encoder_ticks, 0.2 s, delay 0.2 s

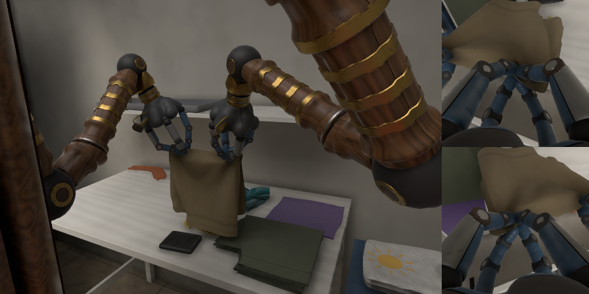R joints 52 40 -92 125 36 -88 17, 584 -11 308, 33 33 -88, 62 62 47, 8, tips 0 -13 177, 9 -2 180, 0 15 178, -10 6 172. L joints -58 8 62 128 15 -113 -42, 584 147 308, 33 -33 -89, -63 63 -46, 2, tips 0 14 175, 12 5 178, -2 -7 177, -13 -3 174. Torso joints 569. Base. Camera -162 -383 545, 85 45 -25, 46 -89 -3
2635,2500,1001,3471,2458,1044,2241,8,0,-13,177,9,-2,180,0,15,178,-10,6,172,1387,2143,2752,3505,2216,764,1573,2,0,14,175,12,5,178,-2,-7,177,-13,-3,174,569,0,0,2048

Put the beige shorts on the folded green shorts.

2670,2497,979,3493,2455,1041,2235,0,0,15,157,-36,0,139,0,-27,143,19,0,149,1409,2108,2697,3521,2239,777,1621,0,0,-9,158,-30,0,142,0,34,141,20,0,147,569,0,0,2048
